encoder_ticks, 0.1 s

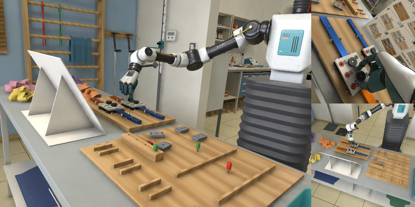R joints 21 57 70 76 -68 -39, 471 -580 59, 0 0 -100, 94 33 0, 11, tips 2 30 125, 29 66 126, 6 45 70, -10 42 62, -22 40 56. Torso joints 332. Base. Camera 1242 216 315, -75 -62 -24, -65 76 7
2289,2699,2847,2910,1279,1600,11,2,30,125,29,66,126,6,45,70,-10,42,62,-22,40,56,332,0,0,2048

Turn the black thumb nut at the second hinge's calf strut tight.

2290,2699,2847,2910,1279,1600,0,4,40,124,28,56,124,6,45,70,-10,42,62,-21,40,55,332,0,0,2048
